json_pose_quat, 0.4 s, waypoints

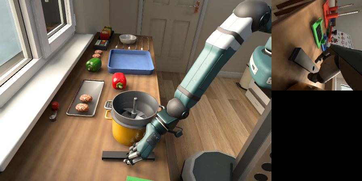R 497 559 21, 64 5 -76, -7 100 0, 24, tips 15 19 124, 15 74 125, 6 43 74. Base. Camera 342 959 583, 30 -78 -56, -91 -40 7
{"arm": {"position": [0.497, 0.559, 0.021], "rotation": [0.343, -0.032, 0.939, 0.013], "gripper": 0.024, "thumb": [0.015, 0.019, 0.124], "index": [0.015, 0.074, 0.125], "middle": [0.006, 0.043, 0.074]}, "base": [0.000, 0.000, 0.000]}

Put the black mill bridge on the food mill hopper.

{"arm": {"position": [0.498, 0.560, 0.017], "rotation": [0.345, -0.031, 0.938, 0.013], "gripper": 0.017, "thumb": [0.015, 0.025, 0.124], "index": [0.015, 0.068, 0.125]}}
